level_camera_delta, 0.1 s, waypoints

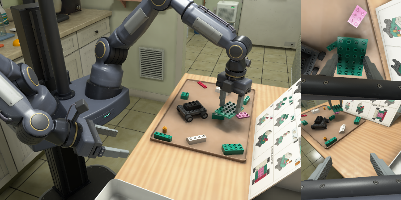R -96 478 578, 79 50 35, 40 0 -92, 87. L 285 522 833, 1 100 0, 68 0 -73, 56. Base. Camera 609, -1 51 86, 100 1 0

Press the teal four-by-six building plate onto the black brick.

R500500500500500500500 L449496538500522501490 B500500500
